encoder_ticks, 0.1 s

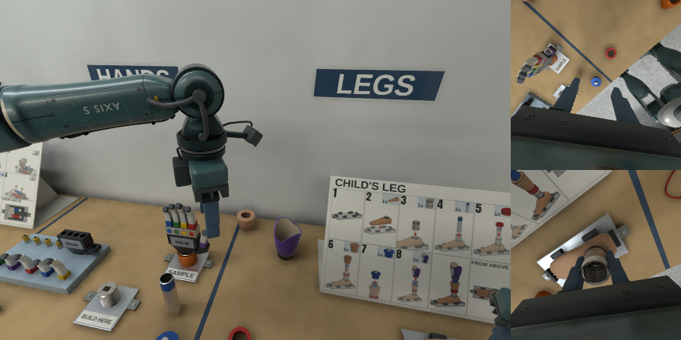R joints 96 72 -115 103 -95 68 51, 427 -395 81, 5 -2 -100, -33 -94 0, 37. L joints 111 40 -93 106 -72 97 6, 419 155 307, -1 2 -100, -86 -50 -1, 57. Torso joints 394. Base. Camera 119 17 570, 87 16 -47, 19 -98 0
3136,2866,736,3215,964,2823,2628,37,3317,2506,985,3253,1234,3152,2120,57,394,0,0,2048

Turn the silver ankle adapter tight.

3119,2857,757,3216,946,2848,2963,1,3317,2506,985,3253,1234,3152,2120,57,394,0,0,2048
